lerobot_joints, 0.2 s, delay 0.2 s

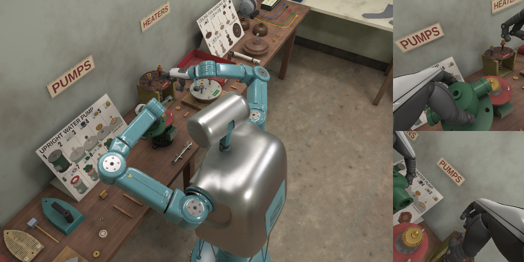R joints 94 72 -54 128 62 -68 46, 539 -266 334, 42 9 -90, 89 19 43, 32, tips 16 14 109, 16 80 109, 6 43 75. L joints 121 15 -85 103 71 -78 100, 512 -67 302, 0 -35 -94, -100 -1 0, 72, tips 16 -3 124, 22 -89 125, 4 -92 125. Torso joints 212. Base. Camera -206 687 1347, 36 -57 -74, -85 -53 0
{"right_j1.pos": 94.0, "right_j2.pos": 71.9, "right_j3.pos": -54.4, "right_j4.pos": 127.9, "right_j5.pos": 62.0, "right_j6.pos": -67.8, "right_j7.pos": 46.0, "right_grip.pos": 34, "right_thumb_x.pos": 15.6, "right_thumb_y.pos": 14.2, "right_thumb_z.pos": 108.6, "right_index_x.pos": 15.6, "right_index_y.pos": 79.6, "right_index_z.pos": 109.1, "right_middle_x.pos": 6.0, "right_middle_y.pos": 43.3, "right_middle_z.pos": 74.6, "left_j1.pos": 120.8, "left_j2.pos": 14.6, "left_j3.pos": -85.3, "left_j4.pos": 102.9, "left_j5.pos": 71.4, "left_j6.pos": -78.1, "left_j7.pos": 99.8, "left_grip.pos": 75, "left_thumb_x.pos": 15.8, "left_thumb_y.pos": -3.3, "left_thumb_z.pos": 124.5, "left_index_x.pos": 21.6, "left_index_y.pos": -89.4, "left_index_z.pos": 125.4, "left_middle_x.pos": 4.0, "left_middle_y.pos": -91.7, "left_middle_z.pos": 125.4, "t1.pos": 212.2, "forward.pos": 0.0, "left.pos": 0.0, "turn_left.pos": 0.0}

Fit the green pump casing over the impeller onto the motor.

{"right_j1.pos": 94.1, "right_j2.pos": 71.9, "right_j3.pos": -54.4, "right_j4.pos": 128.1, "right_j5.pos": 61.9, "right_j6.pos": -68.0, "right_j7.pos": 46.2, "right_grip.pos": 34, "right_thumb_x.pos": 15.4, "right_thumb_y.pos": 13.9, "right_thumb_z.pos": 108.8, "right_index_x.pos": 15.0, "right_index_y.pos": 80.0, "right_index_z.pos": 109.4, "right_middle_x.pos": 6.6, "right_middle_y.pos": 43.0, "right_middle_z.pos": 74.1, "left_j1.pos": 120.9, "left_j2.pos": 14.8, "left_j3.pos": -85.2, "left_j4.pos": 103.1, "left_j5.pos": 71.6, "left_j6.pos": -78.2, "left_j7.pos": 99.8, "left_grip.pos": 59, "left_thumb_x.pos": 18.6, "left_thumb_y.pos": -41.5, "left_thumb_z.pos": 119.4, "left_index_x.pos": 20.4, "left_index_y.pos": -63.4, "left_index_z.pos": 122.5, "left_middle_x.pos": 4.8, "left_middle_y.pos": -76.9, "left_middle_z.pos": 124.0, "t1.pos": 212.3, "forward.pos": 37.8, "left.pos": -59.6, "turn_left.pos": -0.2}
